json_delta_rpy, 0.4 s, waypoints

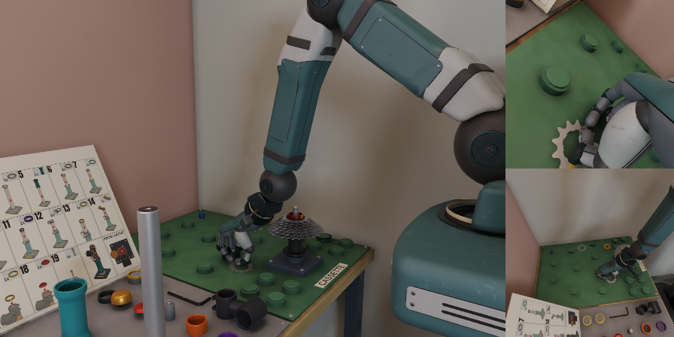R 557 -51 -2, 0 0 -100, 99 -13 0, 0, tips 18 35 106, 20 56 107, 6 44 63. Base. Camera 4 632 405, 58 -79 -20, -81 -59 -1

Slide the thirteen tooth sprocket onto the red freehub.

{"arm": {"position": {"x": 0.1, "y": 0.0, "z": 5.3}, "rotation": {"roll": -0.1, "pitch": 0.0, "yaw": 0.0}, "thumb": {"thumb_x": 0.8, "thumb_y": 7.2, "thumb_z": -4.2}, "index": {"index_x": 1.0, "index_y": -7.8, "index_z": -4.8}, "middle": {"middle_x": 0.0, "middle_y": 0.1, "middle_z": 0.0}}}
